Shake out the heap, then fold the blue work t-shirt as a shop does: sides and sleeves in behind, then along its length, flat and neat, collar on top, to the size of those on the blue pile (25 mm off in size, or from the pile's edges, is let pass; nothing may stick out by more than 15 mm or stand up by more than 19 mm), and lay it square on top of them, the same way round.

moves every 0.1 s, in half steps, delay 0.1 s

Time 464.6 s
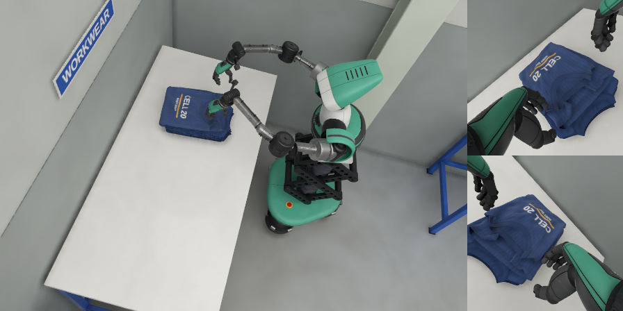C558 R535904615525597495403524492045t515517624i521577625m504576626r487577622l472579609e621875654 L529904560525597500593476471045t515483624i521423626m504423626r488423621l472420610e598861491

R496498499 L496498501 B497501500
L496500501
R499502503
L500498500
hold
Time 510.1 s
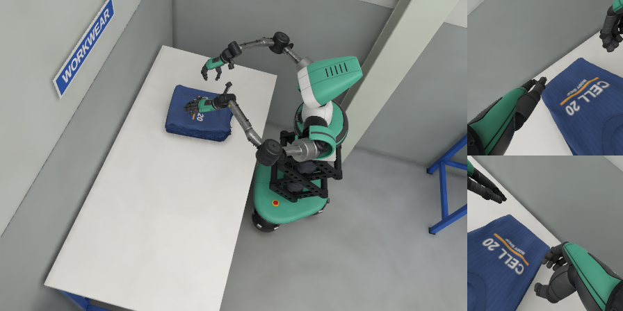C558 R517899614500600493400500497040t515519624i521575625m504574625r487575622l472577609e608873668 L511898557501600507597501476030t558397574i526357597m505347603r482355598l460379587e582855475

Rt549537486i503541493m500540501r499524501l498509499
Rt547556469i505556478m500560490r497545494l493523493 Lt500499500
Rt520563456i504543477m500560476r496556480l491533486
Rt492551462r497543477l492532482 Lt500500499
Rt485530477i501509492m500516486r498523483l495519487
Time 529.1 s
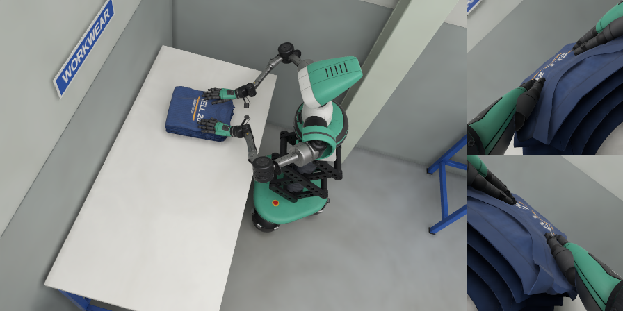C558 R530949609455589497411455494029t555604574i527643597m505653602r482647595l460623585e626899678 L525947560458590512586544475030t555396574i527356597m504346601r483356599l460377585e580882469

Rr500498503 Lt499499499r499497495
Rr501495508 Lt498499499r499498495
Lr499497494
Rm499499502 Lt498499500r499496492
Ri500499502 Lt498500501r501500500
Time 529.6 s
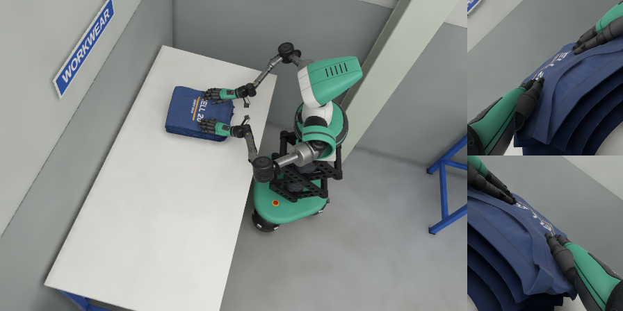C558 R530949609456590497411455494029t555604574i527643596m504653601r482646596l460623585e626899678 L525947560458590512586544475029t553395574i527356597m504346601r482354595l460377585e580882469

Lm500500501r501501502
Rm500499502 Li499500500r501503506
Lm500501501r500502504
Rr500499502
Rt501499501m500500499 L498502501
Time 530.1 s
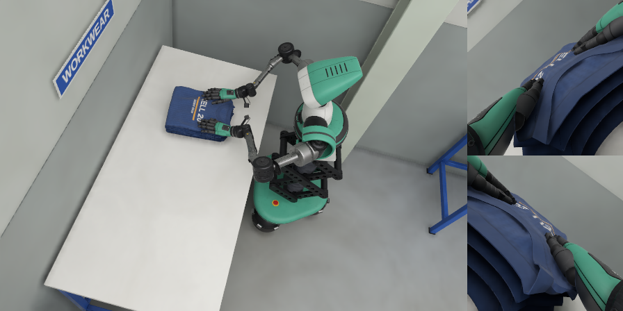C558 R530949609455589497411455494030t555604574i527644597m504654602r482645597l460623585e626899678 L525947560458590512586544475029t551395574i526356596m504346602r482354596l460377585e580882469

L498506501
hold
L500506500i500501501m500501501r500501501
R500508500m500501498r500499500
Rm500501498r500499499 Li501501501
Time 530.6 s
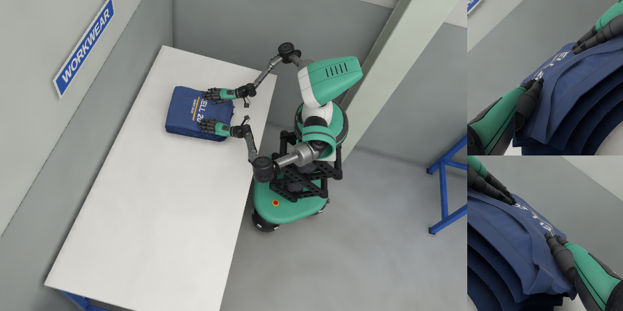C558 R530949609455589497411455494029t555604575i527643597m504653603r483645598l460623585e626899678 L524947560457590512586544475029t551395574i526356596m504346601r482355597l460377585e580883469

Rm500501497r500499499 L500504500
Rt499500500m500501497r500499499 Lr500501501
Rm500501497r500499499
Rt499500500m500502495r500499498
R501508502t499501500m500503494r499500497 Lt499499500
R501498502t498501500i500499500m500504491r499503492 L500496500r500502501
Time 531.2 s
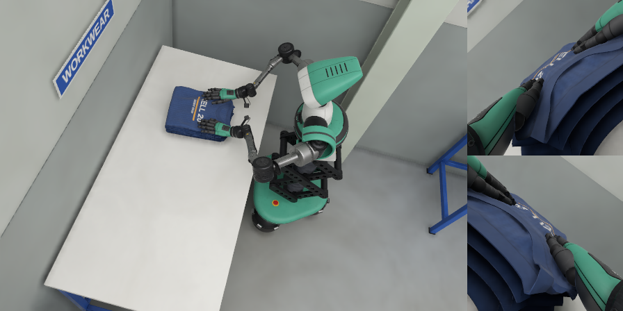C558 R530949609455589497411455495030t554604574i527643597m504654601r482644599l460623585e626899678 L524948560457590512586545475029t551395574i527356597m504347602r482355597l460377585e580883469

R501484502t497501500m500501498r499503494 L500482500t500500499m500501502
R499470503m500498503r500504495 L499468498
R498460501t499500500m500495507r500503498 L499460498t503501500m500500501
R497458499t503499500i500501500m500498504r501498505 L501458496m500500499e506474492
R495460497t504499500m500498503 L502456493m500499499e509472487
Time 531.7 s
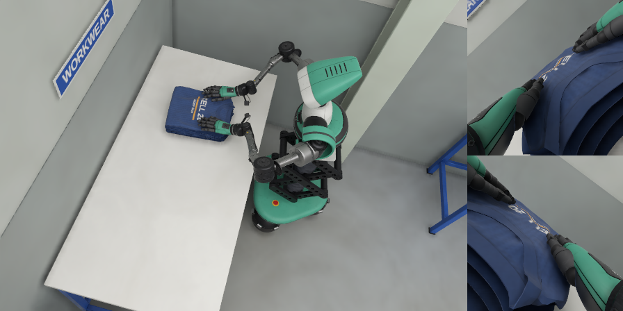C558 R530943609456590497410456495027t551605574i527642597m504653601r482649591l460623585e626897678 L525942559458590512586544475028t553395574i527357597m504347603r482357598l460377585e581881467

R486464496m500500501r501496506 L503452489499500498500t502501500e512468484
R475470493r500499502 L507446481498500492500
R464474490500502500500t501500500 L509436476496502489500m500499499
R459478490500504500500 L511432469496502487500m500499498
R454478487500504500500e460492479 L513432467496502487500
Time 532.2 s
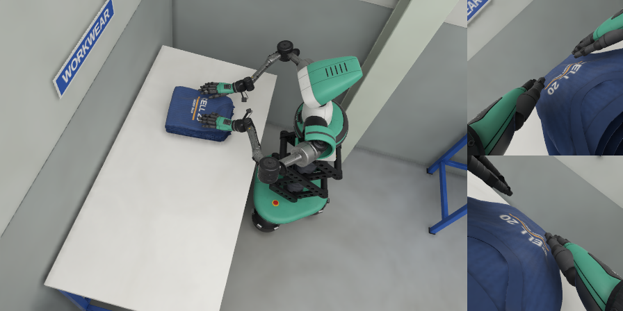C558 R524936608456590498410456495029t556604574i527643597m504653602r482645597l460623585e622895677 L526928555463592511588539473030t555396574i527357597m504346601r482357598l460377585e585872463

R451482484500504500500 L513434467496502487500e533460471
R443488480500504500500t501500500 L511442469495502485500m500499498
R440494475500504500500 L509448474497502482500m500499498
R434502470500506500500 L509456476497502478500m500498497
R431506465501506502500t499500500 L507458477497502478500
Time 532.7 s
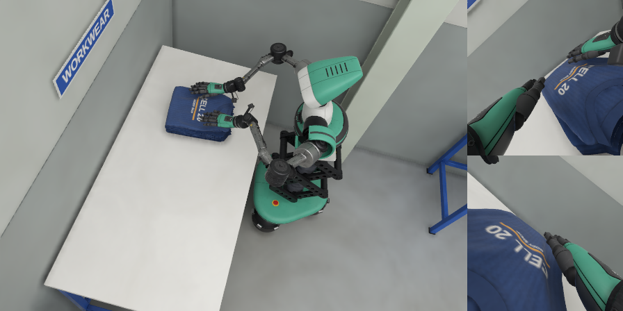C558 R510933603457590499410457498030t557603574i527643597m504653602r482645597l460623585e611894670 L530914548476597509592526471028t555396574i527357597m504349605r482357598l460377585e592864455

R427508462501506502500 L507462477497502476500m500497496
R429508459501506502500 L508464479497502476500
R429508461499508503500e449504430 L508464479497502476500
R427510462499508503500t498501500e452500427 L508462479497502478500
R442508470t500500501 L507470483498500482500
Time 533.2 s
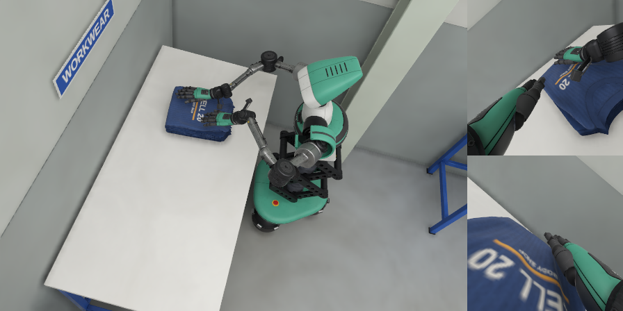C558 R492935594457590502410457504029t556604574i527643597m504653602r482645597l460623585e598897654 L533904542496600507595506469028t555396574i527357597m504349606r482357598l460377585e596860453

R469504482t501500500
Rt501500500
hold
Rt499500500
R502502499t501500500
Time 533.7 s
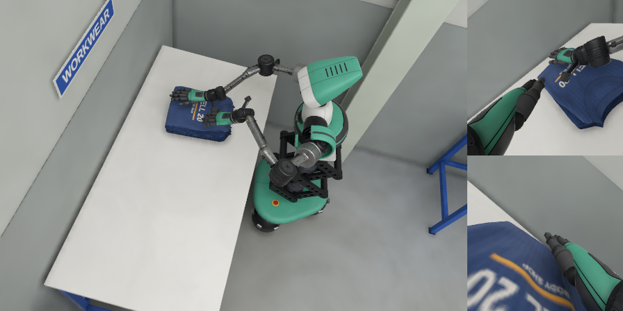C558 R486936591456590502410456505029t556604574i527643597m504653602r482645597l460623585e593896646 L534901541502600506595500469028t555396574i527357597m504349606r482357598l460377585e596859453

R500520500t499500500
R500538500
R500550500
R500546500
R501534502
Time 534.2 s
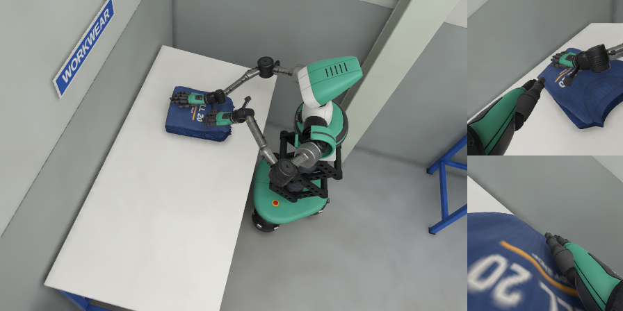C558 R486943591456590502410456505029t555604574i527643597m504653602r482645597l460623585e593900645 L534902541502600506595500469028t555396574i527357597m504349606r482357598l460377585e596859453

R502520499 L502498499
R502512499
R500510500499500498500
R501510502
R501510502
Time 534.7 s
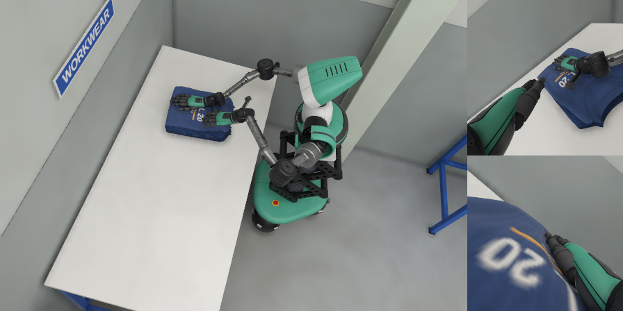C558 R486948591457590502410457505029t555604574i527643597m504653602r482645597l460623585e594902644 L534901540502600506595500469028t555396574i527357597m504349606r482357598l460377585e596859453

R502508499 L500500500
hold
Rl500500501
R500502500t501500500
Rr500499501
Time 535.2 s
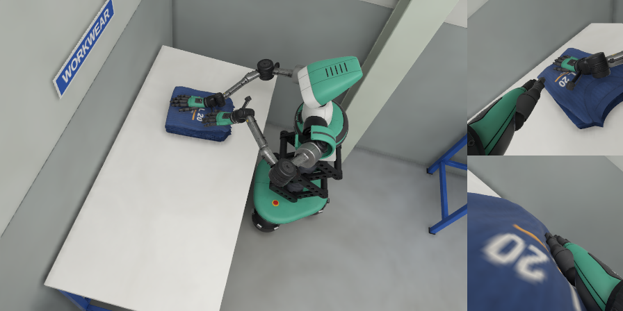C558 R486949591457590502410457505029t555604574i527644597m504653602r482645597l460623584e594903644 L534901540502600506595500469028t555396574i527357597m504349606r482357598l460377585e596859453

hold
hold
R500504500l501499501
R500502500
R500490500t499500501
R500474500501500497500
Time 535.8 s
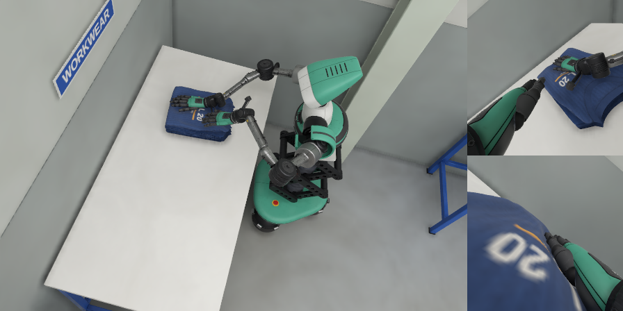C558 R486949591457590502410457505029t556604574i527644597m504653602r482645597l460623585e594903644 L534901540502600506595500469028t555396574i527357597m504349606r482357598l460377585e596859453

R500462500r500499501e495476506
R501456502t501500500e496474508
R506454505r500501500l499500499e500476513
R510450505499500498500e502478518
R520444511498500492500e504470526
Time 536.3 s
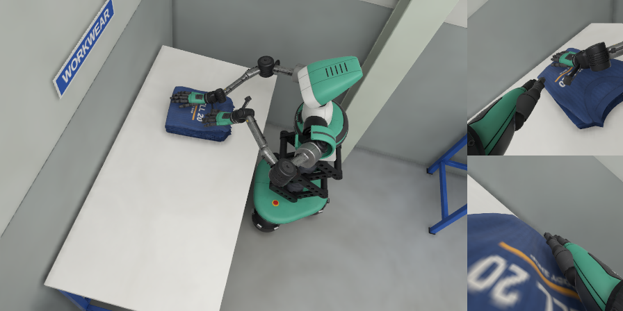C558 R487940591458591503410457505030t557603575i527643597m504653602r482645597l460622586e593899646 L534901540502600506595500469028t555396574i527357597m504349606r482357598l460377585e596859453

R528436516498498486500t499501500l500501500
R536428522498496482500
R540426527500496479500t499500500
R542428529500496479500t496501500l500500499
R540430529498496482500t495502500l500501498
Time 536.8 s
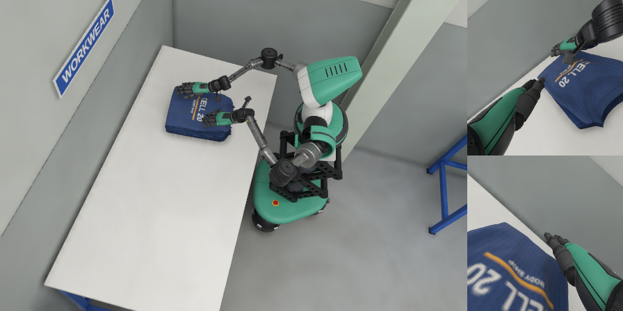C558 R495923596469595501405469503030t557603574i527643597m504653602r482645598l460623585e596890654 L534901541502600506595500469028t555396574i527357597m504349606r482357598l460377585e596859453

R539440532498496482500t499501500l500500499e517464528
R536448535496496480500t496502500l500500501e519466528
R535456537494496481500t500500499
R535460537494496481500t501500500
R533464538497494482500t502499500
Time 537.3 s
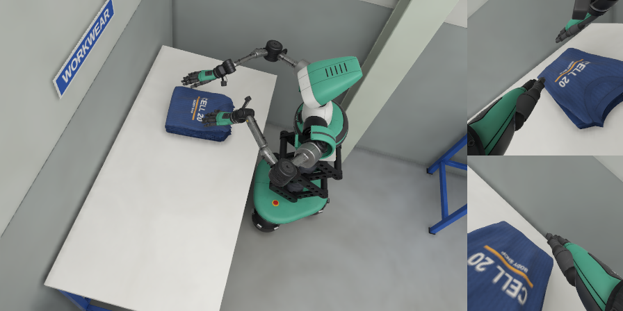C558 R505910605484599497401484501028t553605574i527643597m504653602r482645598l460623585e600882661 L534901540502600507595500469028t555396574i527357597m504349606r482357598l460377585e596859453

R533462538495494483500t502499500
R533464540494496481500
R532464536495496483500
R520476523498498488500
R509490510
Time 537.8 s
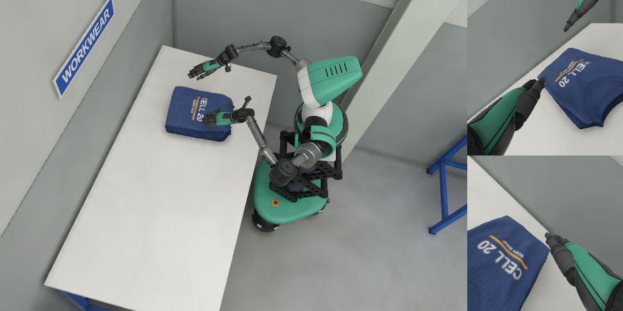C558 R514902614499600493400499497029t555604574i527643597m504653602r482645598l460623585e605878666 L534901541502600506595500469028t555396574i527357597m504349606r482357598l460377585e596859453

R502500499499500498500
R500500500
hold
R513500500
R537500497
R555500494
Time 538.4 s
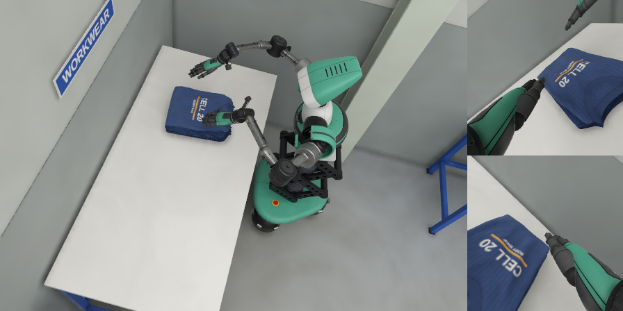C558 R515901614500600493400500497029t555604574i527643597m504653602r482645598l460623585e606878667 L534901541502600506595500469028t555396574i527357597m504349605r482357598l460377585e596859453

R563498493e534496529
R563498493
R563498493
R563502493
R563500493
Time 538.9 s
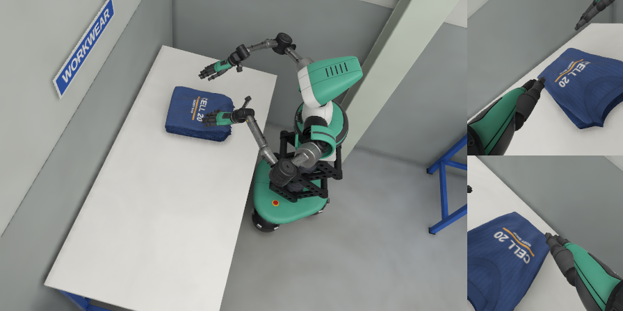C558 R530901613500600493400500497029t555604574i527643597m504653602r482645598l460623585e614878673 L534901540502600506595500469028t555396574i527357597m504349605r482357598l460377585e596859453

R549498495
R526498496
hold
hold
hold
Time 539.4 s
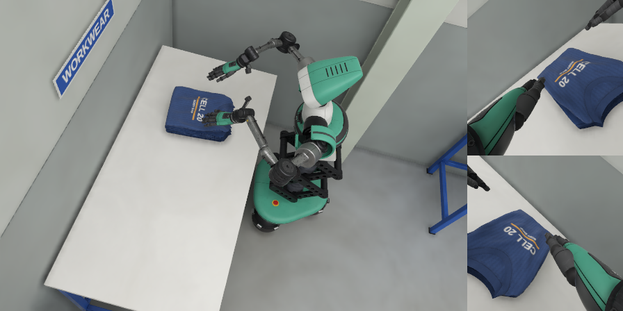C558 R539901612500600493400500497029t555604574i527643597m504653602r482645598l460623585e619878677 L534901541502600506595500469028t555396574i527357597m504349605r482357598l460377585e596859453

R510488518501498497500 L506488492499502498500
R519476536501494496500 L510476484499502496500
R525466547501492496500 L512468479498502494500
R527468546500494494500 L512468479498502494500
R524468545500494494500 L512468477498504494500e516490491
